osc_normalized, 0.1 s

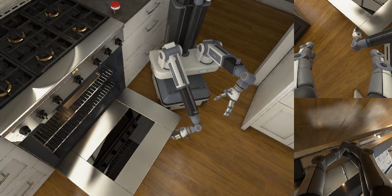R 582 -251 182, -5 -85 -52, 90 -26 36, 0, tips 0 -5 145, 12 4 147, -12 4 147. L 605 20 651, 26 -52 -82, -96 -1 -30, 126, tips 0 75 145, 12 -74 147, -12 -74 147. Camera 1125 -637 1805, -50 14 -85, 21 98 4

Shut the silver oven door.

[-0.004, -0.005, 0.080, -0.009, 0.006, 0.002, 0.99, 0.000, 0.000, 0.000, 0.000, 0.000, 0.000, 0.000, 0.000, 0.000, 0.000, 0.001, 0.000, 0.000, 0.000, 0.000, -1.00, 0.000, 0.000, 0.000, 0.000, 0.000, 0.000, 0.000, 0.000, 0.000]
